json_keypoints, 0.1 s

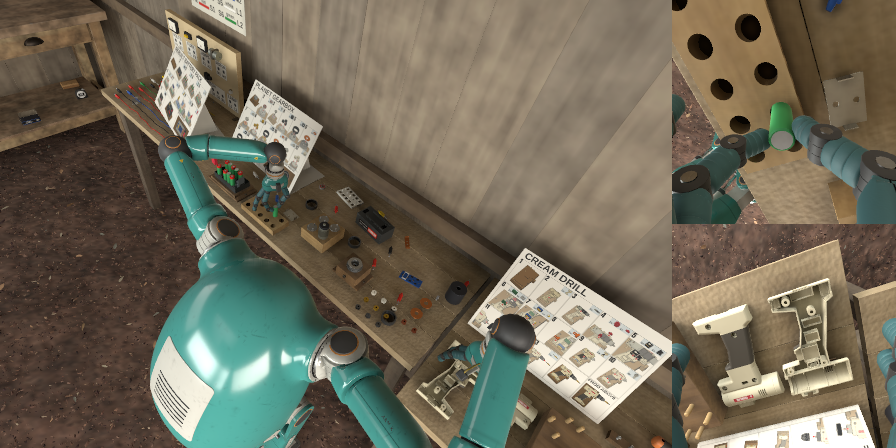R 257 -466 223, 0 0 -100, 27 96 0, 126, tips 0 -75 146, 12 74 147, -12 74 147. L 399 365 70, 0 0 -100, 92 -38 0, 41, tips 0 14 146, 12 -74 147, -12 -15 147. Base. Camera -263 -408 1075, 55 41 -73, 68 -72 11
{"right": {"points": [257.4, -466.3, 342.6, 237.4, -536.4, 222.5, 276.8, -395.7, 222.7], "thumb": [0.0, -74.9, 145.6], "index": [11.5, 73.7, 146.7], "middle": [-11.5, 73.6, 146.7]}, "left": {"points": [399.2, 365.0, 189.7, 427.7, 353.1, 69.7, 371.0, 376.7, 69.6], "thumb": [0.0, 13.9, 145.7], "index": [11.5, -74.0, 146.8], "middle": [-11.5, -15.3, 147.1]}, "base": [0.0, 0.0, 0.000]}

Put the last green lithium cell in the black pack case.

{"left": {"points": [399.3, 365.0, 210.0, 421.0, 355.9, 90.1, 377.9, 373.8, 90.0], "thumb": [0.0, 10.9, 144.9], "index": [11.5, -73.9, 146.8], "middle": [-11.5, -11.1, 145.9]}}
